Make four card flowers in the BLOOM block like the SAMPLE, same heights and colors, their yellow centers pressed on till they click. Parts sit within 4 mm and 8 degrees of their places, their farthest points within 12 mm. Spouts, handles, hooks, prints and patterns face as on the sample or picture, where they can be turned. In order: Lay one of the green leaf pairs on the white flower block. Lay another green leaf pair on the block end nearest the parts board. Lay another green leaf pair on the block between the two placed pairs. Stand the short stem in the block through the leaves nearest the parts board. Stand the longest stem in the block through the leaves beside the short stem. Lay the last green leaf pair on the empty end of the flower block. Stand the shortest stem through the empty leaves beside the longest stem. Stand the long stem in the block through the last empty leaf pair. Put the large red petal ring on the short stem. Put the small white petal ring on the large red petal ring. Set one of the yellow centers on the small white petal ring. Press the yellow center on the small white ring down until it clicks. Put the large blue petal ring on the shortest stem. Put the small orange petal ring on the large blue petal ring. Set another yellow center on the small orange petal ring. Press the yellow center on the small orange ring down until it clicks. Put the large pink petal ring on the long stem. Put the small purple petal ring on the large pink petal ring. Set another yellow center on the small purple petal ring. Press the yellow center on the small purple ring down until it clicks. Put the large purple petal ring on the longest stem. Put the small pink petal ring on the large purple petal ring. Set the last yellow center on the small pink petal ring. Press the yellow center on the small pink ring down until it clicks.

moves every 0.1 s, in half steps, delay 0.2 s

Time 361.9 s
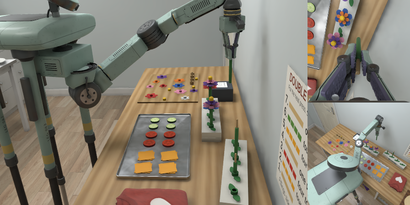C522 R573578547500600500598500518009e496558569

B501494488
B501494487
B500493486
B500493485
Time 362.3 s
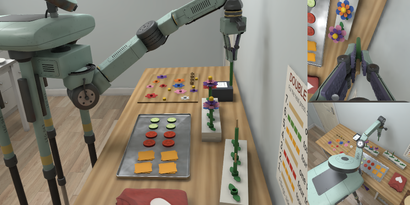C522 R572578540500600500599500516009e495558565

B501492484
B501492483
B501492483
B501492483
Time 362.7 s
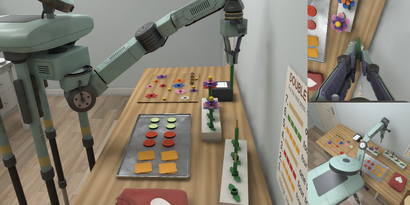C522 R569578526500600500599500511009e494558554

B501492482
B501492482
B501491482
B501491483
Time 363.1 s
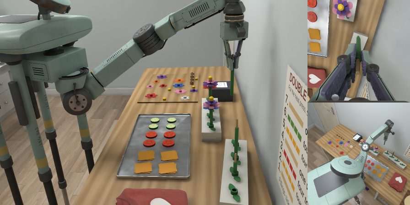C522 R567578515500600500600500506009e493558547

B501492483
B501493484
B501493485
B501493486
